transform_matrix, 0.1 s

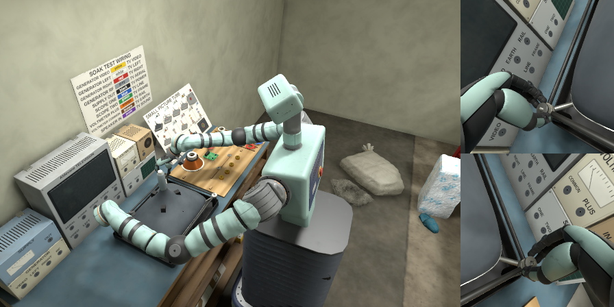R 624 27 871, 0 0 -100, 89 46 0, 15, tips 14 24 105, 20 52 106, 5 52 105. L 637 360 870, 0 0 -100, -84 55 0, 15, tips 13 -25 104, 20 -52 105, 6 -55 105. Base. Camera -99 873 1868, 32 -71 -63, -91 -41 0
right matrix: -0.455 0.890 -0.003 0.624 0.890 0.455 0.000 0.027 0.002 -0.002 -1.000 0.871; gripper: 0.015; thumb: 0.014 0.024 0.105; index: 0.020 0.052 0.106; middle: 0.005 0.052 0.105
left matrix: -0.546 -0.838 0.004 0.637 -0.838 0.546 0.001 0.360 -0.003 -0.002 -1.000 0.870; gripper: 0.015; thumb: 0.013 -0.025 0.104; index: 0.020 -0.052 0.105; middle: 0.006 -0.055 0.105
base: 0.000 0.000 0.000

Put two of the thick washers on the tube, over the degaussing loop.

right matrix: -0.456 0.890 -0.003 0.623 0.890 0.456 0.001 0.027 0.002 -0.002 -1.000 0.867; gripper: 0.000; thumb: 0.013 0.030 0.104; index: 0.019 0.048 0.104; middle: 0.005 0.049 0.105
left matrix: -0.545 -0.838 0.004 0.637 -0.838 0.545 0.001 0.361 -0.003 -0.003 -1.000 0.867; gripper: 0.001; thumb: 0.014 -0.031 0.103; index: 0.019 -0.049 0.105; middle: 0.006 -0.052 0.104
